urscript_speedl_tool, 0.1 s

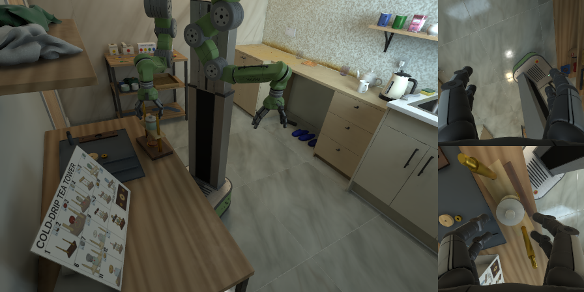R -310 579 1074, 0 100 0, 99 0 17, 74, tips 19 -45 147, 18 45 147, -18 44 147, -18 -44 146. L 281 555 1009, 0 100 0, -99 0 -16, 126, tips 18 74 147, 18 -74 147, -18 -74 147, -18 74 147. Base. Camera 791, 4 57 82, 100 -7 0

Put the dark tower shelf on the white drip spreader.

speedl(in_tool([0.010, -0.002, -0.171, 0.00, 0.00, 0.00]), a=5) # right
rq_move(104) # right
set_thumb([0.000, 0.000, 0.000]) # right
set_index([0.000, 0.000, 0.000]) # right
set_middle([0.000, 0.000, 0.000]) # right
set_ring([0.000, 0.000, 0.000]) # right
speedl(in_tool([0.000, 0.000, 0.000, 0.00, 0.00, 0.00]), a=5) # left
rq_move(0) # left
set_thumb([0.000, 0.000, 0.000]) # left
set_index([0.000, 0.000, 0.000]) # left
set_middle([0.000, 0.000, 0.000]) # left
set_ring([0.000, 0.000, 0.000]) # left
set_base([0.000, 0.000, 0.00])
